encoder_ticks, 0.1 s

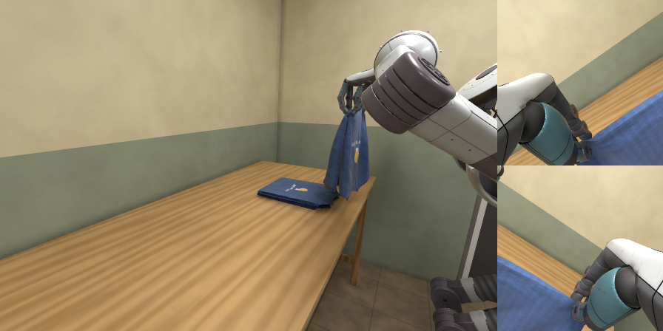R joints 150 47 -63 131 77 -105 77, 568 -109 437, 29 1 -96, 96 1 29, 0, tips 21 48 153, 30 66 155, 6 63 153. L joints 156 49 -72 131 78 -100 77, 577 105 434, 30 1 -96, -96 2 -30, 0, tips 22 -38 154, 31 -58 153, 5 -60 154. Torso joints 283. Base. Camera 368 1110 454, 53 -81 -24, -84 -55 0
3754,2583,1331,3541,2926,849,2928,0,21,48,153,30,66,155,6,63,153,3826,2601,1234,3534,2937,912,2929,0,22,-38,154,31,-58,153,5,-60,154,283,0,0,2048

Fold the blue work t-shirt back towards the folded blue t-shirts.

3755,2578,1327,3536,2927,842,2929,0,24,70,145,29,49,147,7,58,150,3824,2604,1233,3533,2936,916,2926,0,24,-67,144,28,-45,147,6,-54,150,283,-5,-1,2033
